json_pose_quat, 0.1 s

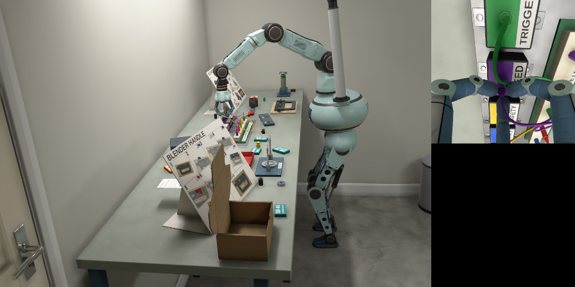R 547 284 927, -1 6 -100, -89 45 4, 14, tips 0 -16 132, 12 7 131, -13 7 132. Base. Camera 50 2565 1629, 22 -91 -34, -97 -21 -9
{"arm": {"position": [0.547, 0.284, 0.927], "rotation": [0.012, -0.522, 0.852, 0.031], "gripper": 0.014, "thumb": [0.000, -0.016, 0.132], "index": [0.012, 0.007, 0.131], "middle": [-0.013, 0.007, 0.132]}, "base": [0.000, 0.000, 0.000]}

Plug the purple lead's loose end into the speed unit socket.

{"arm": {"position": [0.547, 0.283, 0.927], "gripper": 0.020, "thumb": [0.000, -0.019, 0.133], "index": [0.016, 0.009, 0.132], "middle": [-0.015, 0.009, 0.133]}}
